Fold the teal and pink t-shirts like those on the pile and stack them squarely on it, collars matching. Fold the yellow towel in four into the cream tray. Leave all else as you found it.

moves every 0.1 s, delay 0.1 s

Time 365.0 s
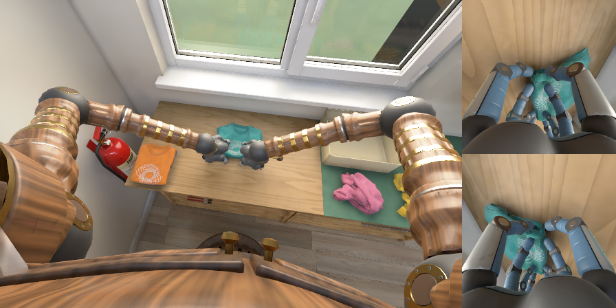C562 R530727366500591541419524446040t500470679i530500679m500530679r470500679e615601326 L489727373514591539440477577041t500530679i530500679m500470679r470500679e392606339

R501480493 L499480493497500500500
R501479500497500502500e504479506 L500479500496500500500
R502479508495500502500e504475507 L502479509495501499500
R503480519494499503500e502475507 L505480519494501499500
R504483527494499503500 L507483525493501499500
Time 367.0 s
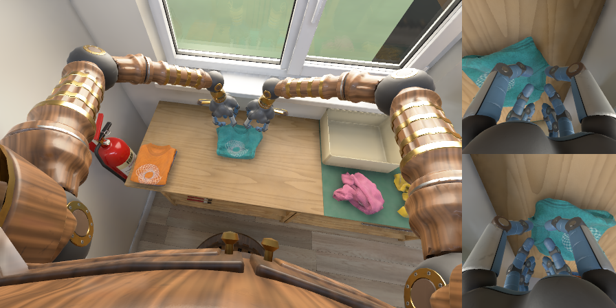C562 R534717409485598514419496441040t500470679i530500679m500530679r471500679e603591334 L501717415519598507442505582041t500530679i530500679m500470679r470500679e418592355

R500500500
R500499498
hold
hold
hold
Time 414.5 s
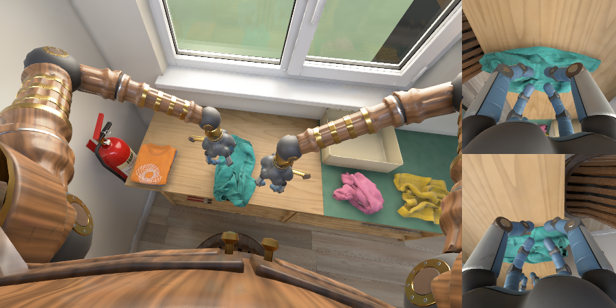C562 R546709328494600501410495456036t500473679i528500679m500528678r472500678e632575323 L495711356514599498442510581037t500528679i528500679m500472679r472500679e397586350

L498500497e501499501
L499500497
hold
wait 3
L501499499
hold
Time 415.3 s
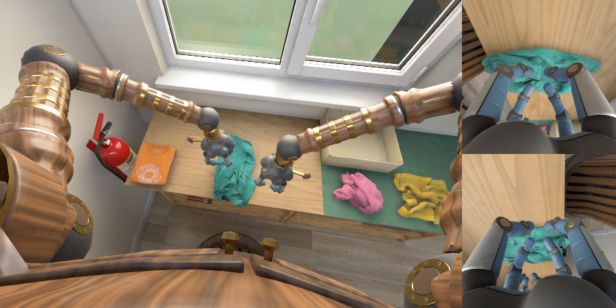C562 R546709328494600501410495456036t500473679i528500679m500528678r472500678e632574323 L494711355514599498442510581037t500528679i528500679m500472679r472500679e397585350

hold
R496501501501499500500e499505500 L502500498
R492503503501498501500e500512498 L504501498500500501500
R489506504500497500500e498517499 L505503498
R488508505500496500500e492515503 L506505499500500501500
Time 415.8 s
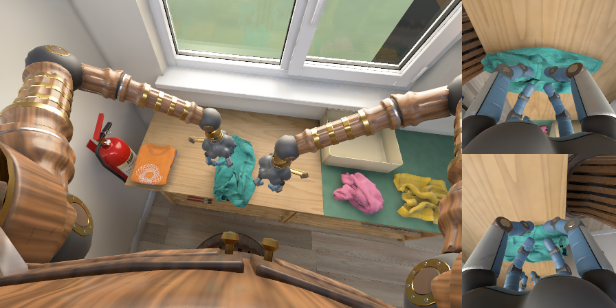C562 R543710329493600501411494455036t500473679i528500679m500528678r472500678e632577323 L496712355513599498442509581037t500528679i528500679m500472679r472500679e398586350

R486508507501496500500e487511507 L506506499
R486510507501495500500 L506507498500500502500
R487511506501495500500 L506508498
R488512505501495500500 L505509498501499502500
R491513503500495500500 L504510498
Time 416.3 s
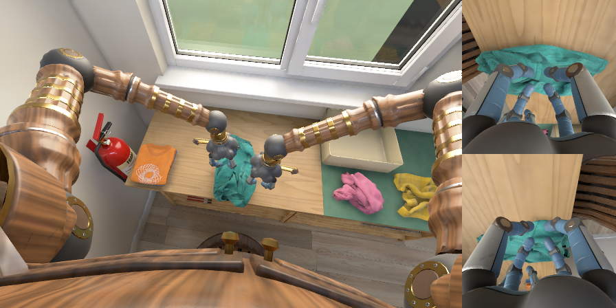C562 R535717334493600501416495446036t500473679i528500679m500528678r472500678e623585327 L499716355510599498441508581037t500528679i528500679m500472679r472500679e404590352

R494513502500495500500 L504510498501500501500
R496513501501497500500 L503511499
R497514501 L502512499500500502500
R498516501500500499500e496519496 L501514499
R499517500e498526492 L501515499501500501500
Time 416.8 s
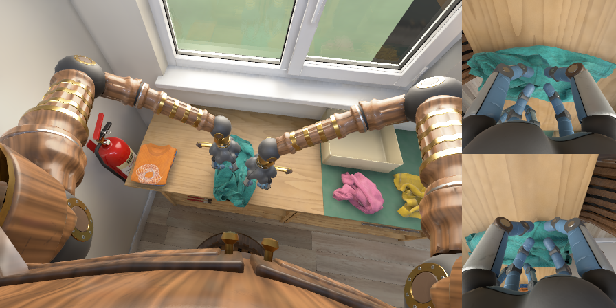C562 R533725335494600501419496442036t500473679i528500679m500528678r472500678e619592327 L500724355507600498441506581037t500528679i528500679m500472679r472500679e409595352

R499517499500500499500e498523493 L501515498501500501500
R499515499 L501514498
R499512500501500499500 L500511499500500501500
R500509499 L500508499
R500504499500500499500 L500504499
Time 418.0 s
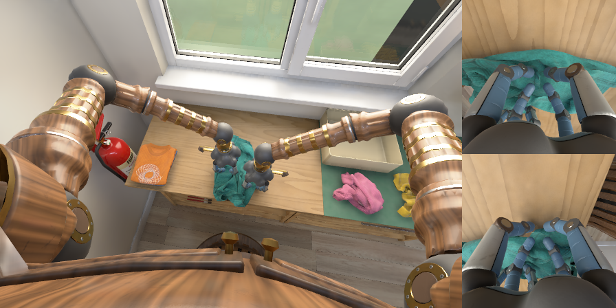C562 R532733335496600501419497442029t500475679i525500679m500525679r475500679e617600326 L500731355506600499441505581031t500525679i525500679m500475679r475500679e412600352

R500501498t500504500i495500500m500495500r505500500 L500499498t500496500i495500500m500505500r506500499
R500501497t500504500i495500500m500495500r505500500 L500499498t500496500i495500500m500505500r505500500
Rt500504500i494500500m500495500r505500500 Lt500496500i495500500m500505500r504500500
R500501498t500504500i494500500m500495500r505500500 L500500498t500496500i494500500m500506500r505500500
R500501498t500505500i494500500m500495500r505500500 L500499498t500495500i494500500m500506500r505500500
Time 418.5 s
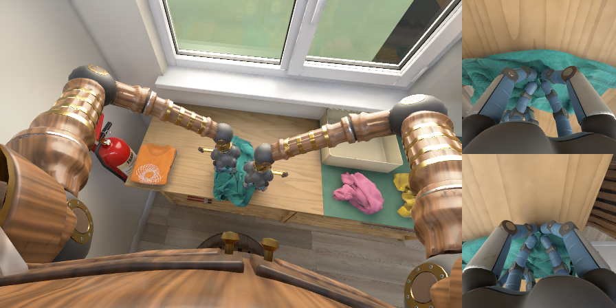C562 R532733335496600501419497442016t500482679i517500679m500517679r482499679e617600326 L500731354506600499441505581018t500519679i519500679m500481679r483500679e412600351

R500501498t500505500i494500499m500495500r505501500 L500499498t500495500i494500499m500506499r505500500
R500501498t500505500i493500499m500495500r506501500 L500499498t500495500i493500499m500507499r506500500
R500502498t500506500i493501499m501499500r506501500 Lt500495500i493500499m500506499r506500499
R500502498t500507499i497501499r505501499 L500500498t500494500i493500499m500507499r507500499
Rt500504498i494501497m501496498r505501497 Lt500493499i497500498m500509499r509499501
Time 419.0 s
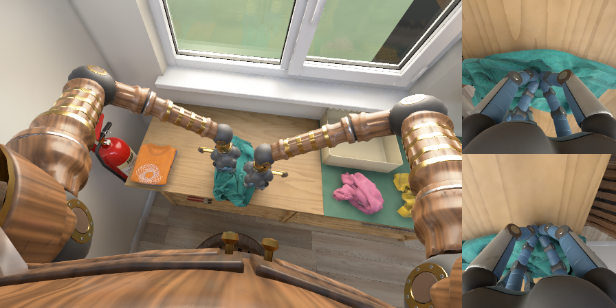C562 R532733335496600501419497442009t500486681i513499681m499515680r486500681e617600326 L500731354506600499441504581008t500514680i514500681m500486681r488501680e412600351

R499503497t500514492i479500489m501480490r520500489 Lt500497498m500504498r509499500
Rt500523485i466500478m500467479r533500478 Lt500491495i487501493m500512493r514499493
Rt500529480i458500468m501460470r541500469 Lt500481489i472501484m500526483r527500481
Ri459501468 Lt500473483i460501473m500537473r538500470
Lt500470480i457501468m501541468r542500466
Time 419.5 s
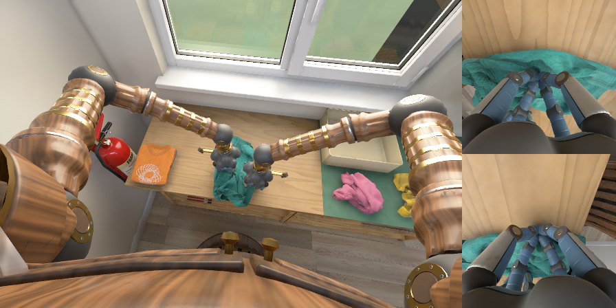C562 R532733334496600501419497442006t500487680i512499681m499513680r488500680e617600326 L500731354506600499441505581003t500512680i513499681m499489681r492500682e412600351

Lm501541468
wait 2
R501498498 L500495498
R501493498 L499490498
R501487498 L498486499
R502483498 L497483499e498487504
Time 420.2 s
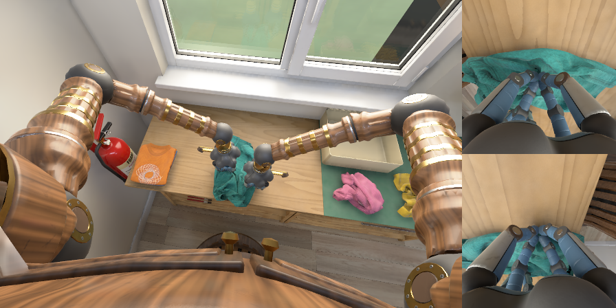C562 R532731334496600501419497442005t500488680i512499680m499512679r488500680e618599325 L500729353506600499441504581002t500511680i512499681m499489680r492500682e411599351

R504482498 L495481498
R505481498500501501500 L493481498500499500500
R505481497500502501500 L491482496500498500500
R507482498500502501500 L489482495
R508483498500502501500 L487483495500498500500
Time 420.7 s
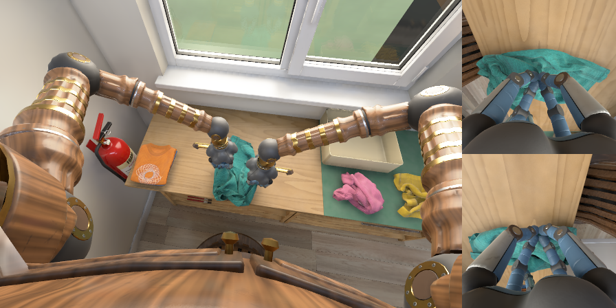C562 R535720333495600501418497443005t500488680i512499680m499512679r488500680e624591324 L495717352506600499440504580002t500511680i512499681m499489680r492500682e404590352

R508484498500501501500e511486497 L485484495
R509486498500501501500e510486497 L484486493499499499500
R509489498500501501500 L484488493499499499500
R507491499500501501500 L486491495
R505493499 L490494495500499500500
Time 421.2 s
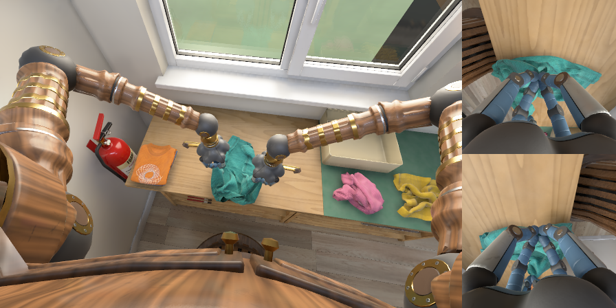C562 R539714333493600502417495445005t500488680i512499680m499512679r488500680e630586322 L488711350507600499438505578002t500511680i512499681m499489680r492500682e396585349

R504497499 L495496497
R502499499
hold
hold
hold
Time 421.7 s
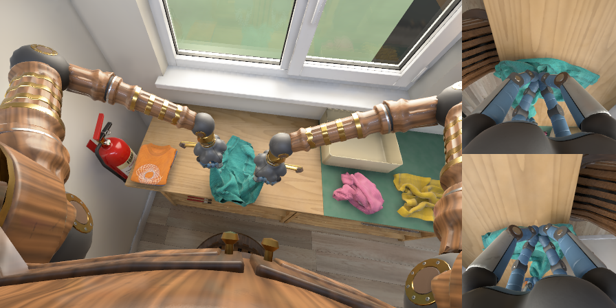C562 R540712333493600501416495445005t500488680i512499680m499512679r488500680e631585321 L486710349507600499437505578002t500511680i512499681m499489680r492500682e393584348

hold
R503494499500503500500 L496495499500497500500
R505489500500505500500 L491491501499494500500
R508484502499507501500 L486486502499491500500
R510480503499509501500 L483483503499488500500
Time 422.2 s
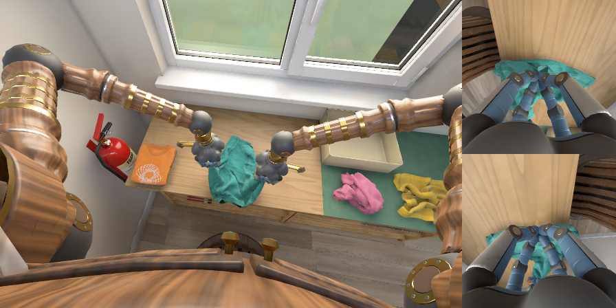C562 R542708333492600501413494451005t500488680i512499680m499512679r488500680e634582320 L482706350507600498431506572002t500511680i512499681m499489680r492500682e388581346

R512477505500510501500 L482480505499486500500
R512476506499511501500 L481479506499485500500
R513476508499511501500e512482492 L482478506499485500500e480485489
R513476508499511500500 L483478508498484500500e483484490
R513476509499512501500 L484479508498484499500
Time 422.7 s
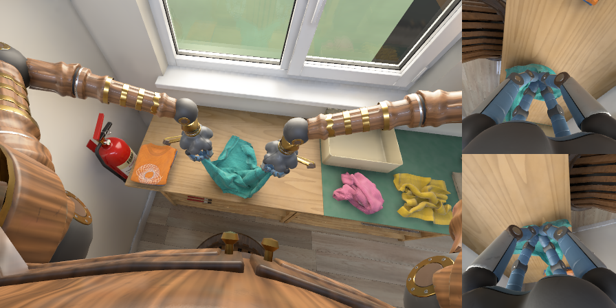C562 R549695338491600502405492471005t500488680i512499680m499512679r488499680e643573315 L472695354508600498413508549002t500511680i512499681m499489680r492500682e377574339

R514478510500512501500 L485479509499485499500
R514478512500511501500 L486479510500485499500
R515478513501510502500 L487479513500485499500
R516479514501511502500 L488479515500486498500
R515480515501511502500 L489479518500486498500
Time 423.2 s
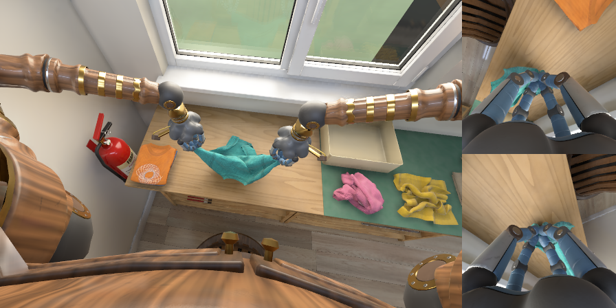C562 R556684345489599504401490490005t500488680i512499680m499512679r488499680e649567308 L465684360511599500404510525002t500511680i512499681m499489680r492500682e369569332

R514480517501511502500 L490479520500485498500e493491493
R514480519501511502500 L491480521500485498500e495491495
R513481519501511501500e506489494 L493481521500485498500e497492497
R511482519501511501500e503490497 L495481521500486498500e500495500
R509482520501509502500e501492498 L496482521500488498500
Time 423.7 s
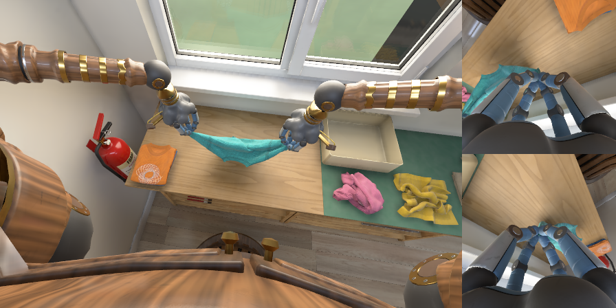C562 R564672356487599509402486513004t500488680i511499680m498512679r488499680e655560302 L460672373514599504401515494002t500511680i512499681m499489680r492500682e363563327

R508483521501508502500 L498483521500490498500
R507484522501508502500 L499484523501492498500
R506486522501507502500 L500485523501493498500
R505486522501507502500 L501486523500493498500
R505488520501506502500e498497503 L502488520500494498500
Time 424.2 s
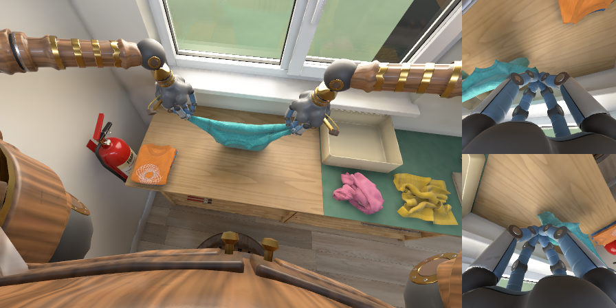C562 R567664369485598512405482527004t500488680i511499680m498512679r488499680e655558301 L459664387517598506404518478002t500510680i512498681m499489680r492500682e364561328

R504491516501505501500 L502491516501495499500
R503493511501504501500 L501493512501496499500
R501496505 L501496506
hold
L500499498
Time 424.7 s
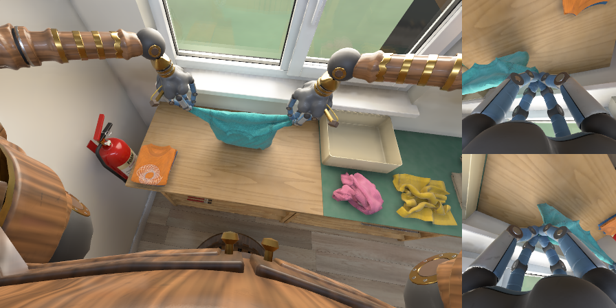C562 R568662375484598513407480532004t500488680i511499680m498512679r489499680e655558301 L460662392519598507406520473002t500510680i512498681m499489680r492500682e365562329

hold
hold
hold
R501500498
hold
hold
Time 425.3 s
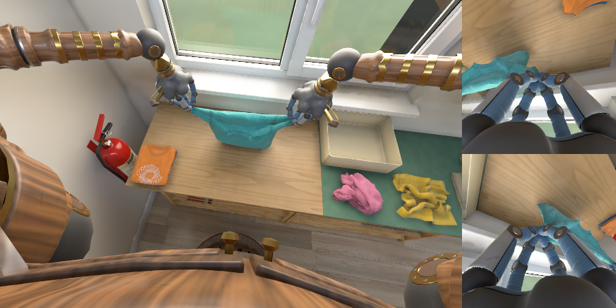C562 R569662375484598513407480532004t500488680i511499680m498512679r489499680e655558301 L460662392519598508406520473002t500510680i512498681m499489680r492500682e365562329

R501499499
hold
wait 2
R500496498e498498503 L500496499e503499504
R500490498e498492503 L500490499e503493504
R500484499e498487503 L500483499e503486503
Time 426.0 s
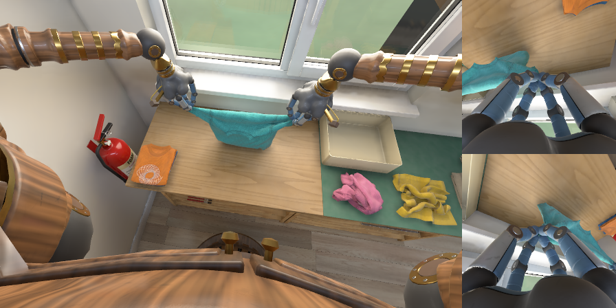C562 R569662375484598513407480532004t500488680i511499680m498512679r489499680e655558301 L460662392519598507406520473002t500510680i512498681m499489680r492500682e365562329

R500479499e498482503 L500478498e503481503
R500474498e499477502 L500474498e502477503
R501470498e499476502 L500471498e503476503
R501472499e499478502 L501472499e503478503
R500475499e498479503 L501475499e503480503
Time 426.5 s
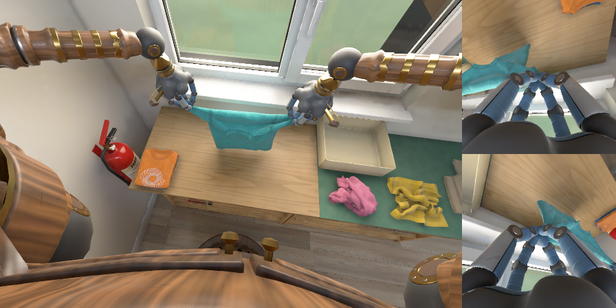C562 R569661375484598513407480532004t500488680i511499680m498512679r489499680e655557301 L460661392519598508406520473002t500510680i512498681m499489680r492500682e365561329

R500478499e498480503 L500478499e503481503
R500477499e498480503 L500477499e503480503
R501478498e498481502 L500478498e502479504
R501481498e499483502 L500480498e502482503
R500481498e498483503 L500480498e503484503
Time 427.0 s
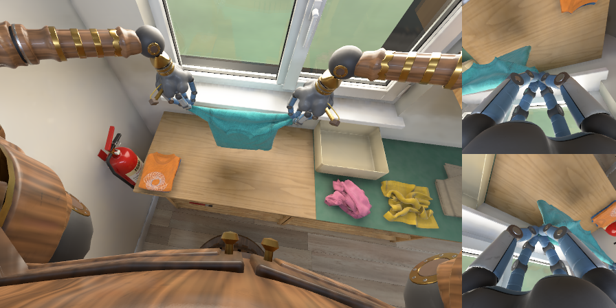C562 R569660375484598513407481532004t500488680i511499680m498512679r489499680e655556301 L460660392519598508406520473002t500510680i512498681m499489680r492500682e365560328

R500478499e498481503 L501478498e503482503
R500477499e498481503 L500478498e503480503
R501479499e498481503 L500479499e503481504
R501483498e498482503 L500482499e504483504
R500488498e498489503 L501488498e504488504
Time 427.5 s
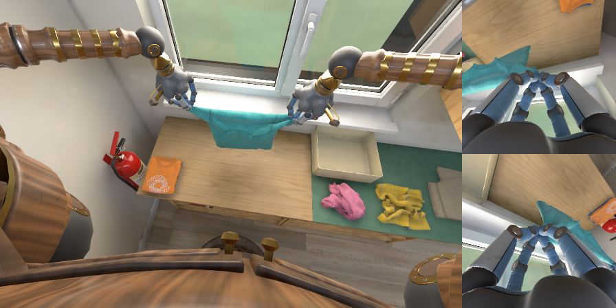C562 R569662375484598513407481532004t500488680i511499680m498512679r489499680e655556301 L460662392519598507406520473002t500510680i512498681m499489680r492500682e365561329

Re498497503 L500494499e503495504
L500498499e503501503
hold
hold
hold
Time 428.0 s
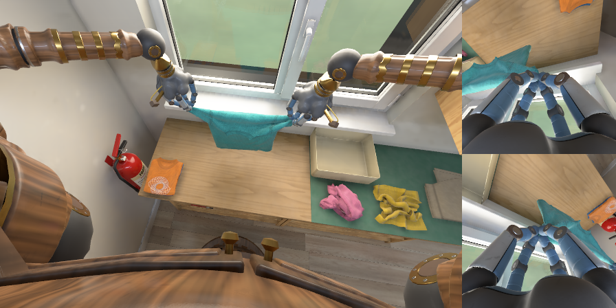C562 R569662375484598513407480532004t500488680i511499680m498512679r489499680e655558301 L460662392519598507406520473002t500510680i512498681m499489680r492500682e365562329

hold
hold
hold
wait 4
R500498502 L500498502
R500497506 L500497506
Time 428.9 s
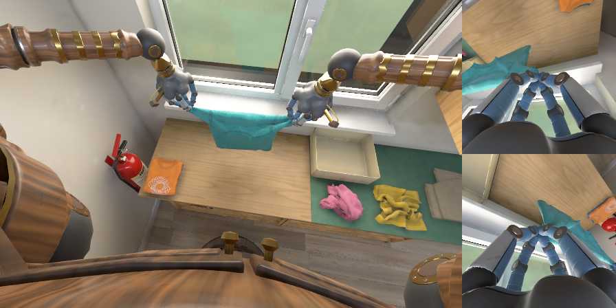C562 R569662375484598513407480532004t500488680i511499680m498512679r489499680e655558301 L460662393519598508406520473002t500510680i512498681m499489680r492500682e365562329

R499496511501500499500 L500496511501500500500
R499496515 L499496515
R498495516501500500500 L498495516501500500500
R498495516502500500500 L499495516502500500500
R498495516e490499512 L499495515e507500509
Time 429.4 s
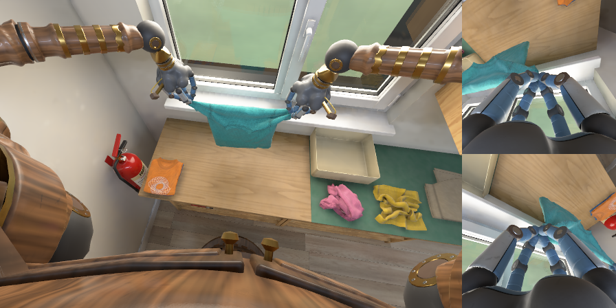C562 R568660384485598515407481531004t500488680i511499680m498512679r489499680e652559305 L459660401519598509406521474002t500510680i512498681m499489680r492500682e367563331

R499495515 L499495514502500500500e508498508
R499496511501500499500 L499495511
R500497507 L500497507
R500497503501501500500 L500498503
hold
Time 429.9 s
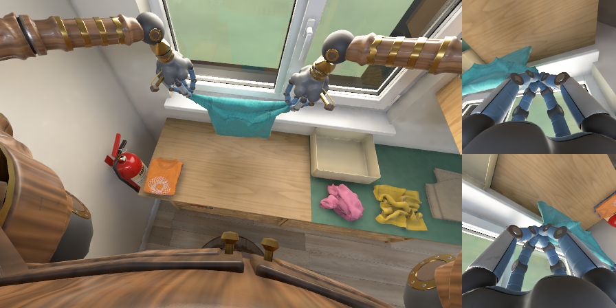C562 R567658390486598516407481531004t500488680i511499680m498512679r489499680e649557308 L459659407519598510406521474002t500510680i512498681m499489680r492500682e369561333

R501499498501500500500
hold
hold
R500501499 L501501499
R500506499 L501506499
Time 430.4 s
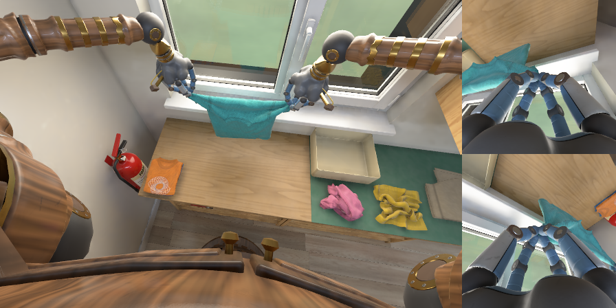C562 R567659390486598517407481531004t500488680i511499680m498512679r489499680e649557308 L459659408519598511406521474002t500510680i512498681m499489680r492500682e369562333

R500513499e498515503 L500512498e503516503
R501519498e498521503 L500518498e502520503
R501522498e498525502 L501522498e503524503
R501520499e498524502 L501520499e503524503
R500520498e498524503 L500520499e503524503
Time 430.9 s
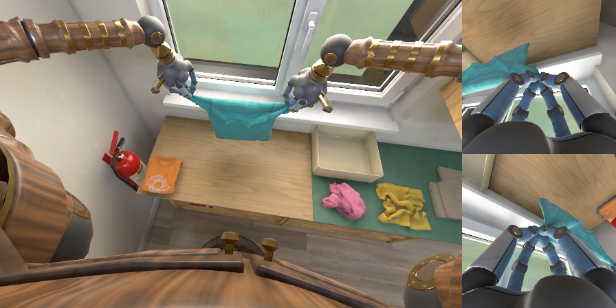C562 R567661390486598517407481531004t500488680i511499680m498512679r489499680e649558309 L459661407519598511406521474002t500510680i512498681m499489680r492500682e370562333

R500516498e498520503 L500516498e503520503
R500513498e498517502 L500513498e503517503
R501516498e498520503 L501516498e503519504
R501521498e498525503 L501521498e503524503
R501518499e498521503 L501518499e503521503
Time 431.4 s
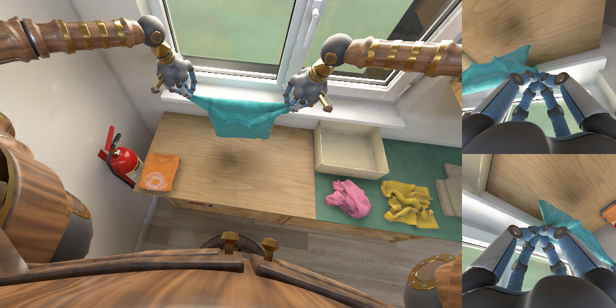C562 R567661390486598517407481531004t500488680i511499680m498512679r489499680e649557309 L459661408519598511406521474002t500510680i512498681m499489680r492500682e370562333

R500514499e497517503 L500513499e503517503
R500516499e497519503 L500515498e503519503
R500520498e498524502 L500520498e503524503
R501521498e498525502 L500521499e503525503
R501521498e498524502 L501520499e503524503
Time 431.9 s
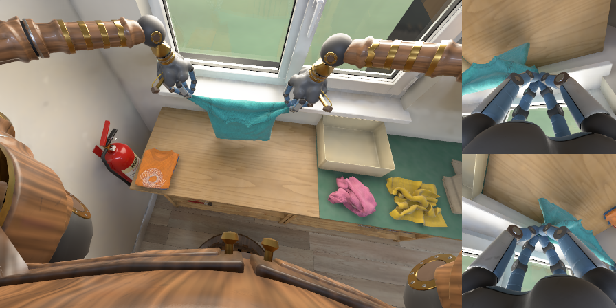C562 R567660390486598517407481531004t500488680i511499680m498512679r489499680e649559309 L459661408519598511406521474002t500510680i512498681m499489680r492500682e369563333

R500517499e498522502 L501517499e503521503
R500511499e498516502 L500511498e502516502
L500504498
R500500498
hold
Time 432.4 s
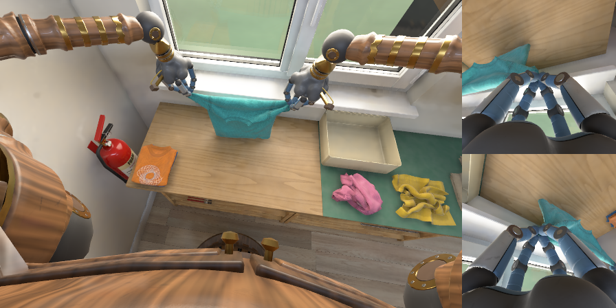C562 R567658390486598517407481531004t500488680i511499680m498512679r489499680e649556308 L459658408519598511406521474002t500510680i512498681m499489680r492500682e369561333

hold
hold
hold
R501500499 L500500499
R501504497499500500500 L500504497
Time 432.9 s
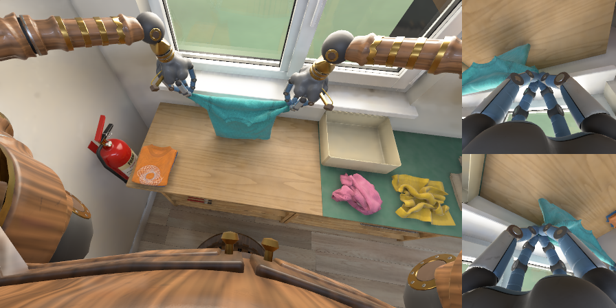C562 R567659390486598517407481531004t500488680i511499680m498512679r489499680e649557309 L459659408519598511406521474002t500510680i512498681m499489680r492500682e369561333

R500509494499500501500 L500509494499500500500
R499514492498500501500 L500513492498500500500
R499517490498500501500 L499516490498500500500
R499519487498500501500 L498519487498500500500
R499520484498500500500e499512501 L498520485498500500500e501510500
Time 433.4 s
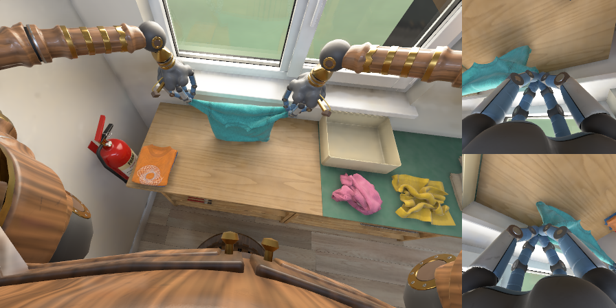C562 R567666387484598514407481532004t500488680i511499680m498512679r489499680e649561308 L458666404519598508406521474002t500510680i512498681m499489680r492500682e369565333

R499518482498500500500e500508500 L498518483498500501500
R498517480 L498517480
R498517479498499501500 L499517478499500500500
R498515479 L498515478498500500500e499508497
R498516477498500500500 L498516478e500507498
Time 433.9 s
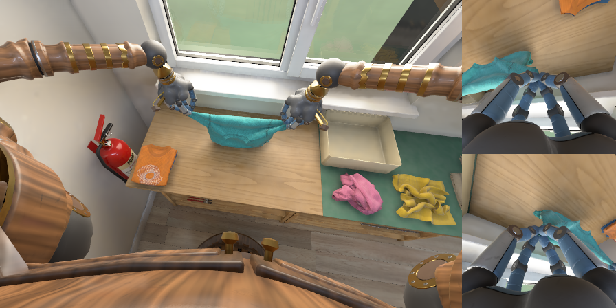C562 R566675377483598510407481532004t500488680i511499680m498512679r489499680e651566307 L457675394519598505406519473002t500510680i512498681m499489680r492500682e367570330

R498516478498500500500 L498516479498500500500e498507497
R498517478498500500500 L498517478498500500500
R498515479498500500500 L498514478498500501500
R498515478 L498514478
R498514478499500500500 L498515478499500500500
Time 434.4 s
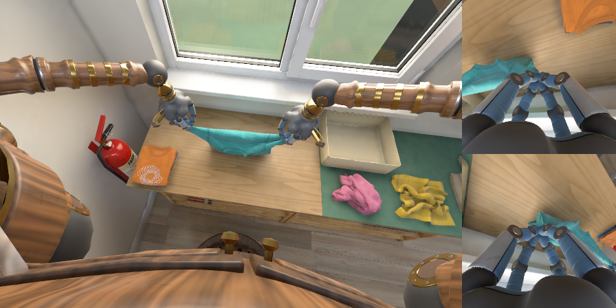C562 R564686364483598506407482532004t500488680i511499680m498512679r489499680e653573303 L456686382518598501405518473002t500510680i512498681m499489680r492500682e364575326

R498514477498500501500 L498515478498500500500
R497515477 L498514477
R497514478499500500500e500508497 L498514477499501501500e497507496
R498514477498500500500e500507498 L498513477499501501500e498505497
R498513477e501509496 L498513477498500500500e497507495
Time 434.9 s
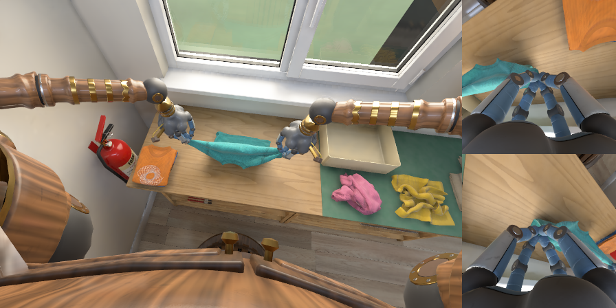C562 R563694353483598504407482533004t500488680i511499680m498512679r489499680e654578301 L454694371517598499405516473002t500510680i512498681m499489680r492500682e361580323

R498513476499500500500e502510495 L497513477e498509494
R498511476498499500500 L497511476498500500500
R497511475 L498510476498500501500
R497510476498500500500 L497510475498500501500
R498510475497500501500 L498509475498500500500
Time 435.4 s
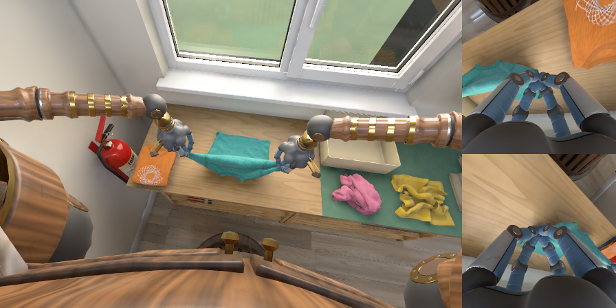C562 R561702339482598501407483533004t500488680i511499680m498512679r489499680e656584297 L453702357517598495405515472002t500510680i512498681m499489680r492500682e358584317

R498509475 L497509475497500500500
R497509474498500500500 L498509475497501501500
R497510475497500500500e500508497 L497510475498501501500
R498510476e500507497 L497510476498500500500
R498511476498500500500 L498512476498500500500
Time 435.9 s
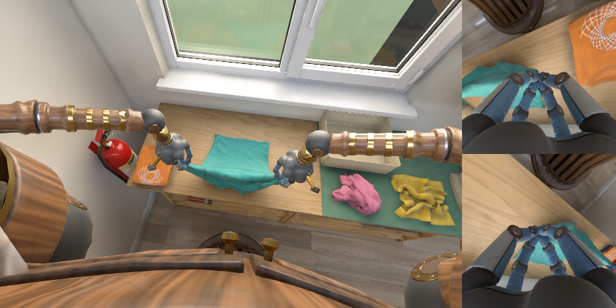C562 R559707327482598497407484533004t500488680i511499680m498512679r489499680e657588294 L451707345516598492405514472002t500510680i512498681m499489680r492500682e356587314

R498513475497500500500 L498513476498500501500e500507497
R498515476497499501500 L498515476497500501500
R498517479 L499516479
R499520486499500500500 L499519486498500500500
R500522491 L499522491
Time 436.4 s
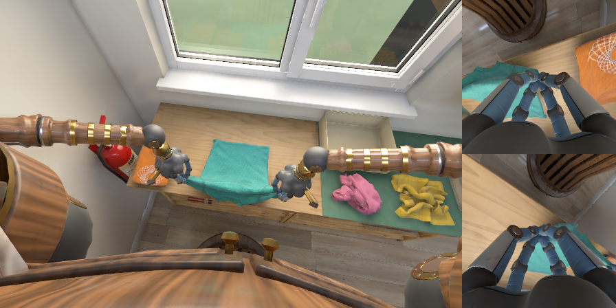C562 R558715315481598493407484533004t500488680i511499680m498512679r489499680e657594290 L450715333516598488405512472002t500510680i512498681m499489680r492500682e355592310

R500524496499500500500 L500524495
R499525497 L500525497
R499524499 L501523499
R499521500 L502520500
R498516500 L503516499
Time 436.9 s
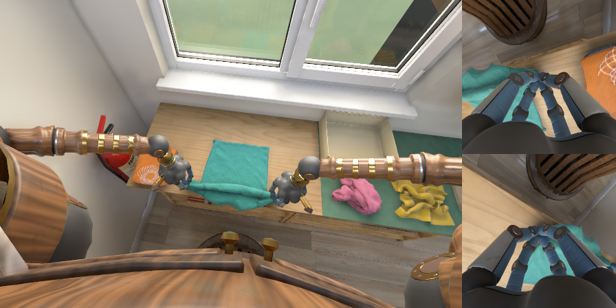C562 R558729314481598492407485534004t500488680i511499680m498512679r489499680e654603289 L450729332516598486405512472002t500510680i512498681m499489680r492500682e358601309

R498511500 L502512499
R499506500 L501506500
hold
hold
hold
hold
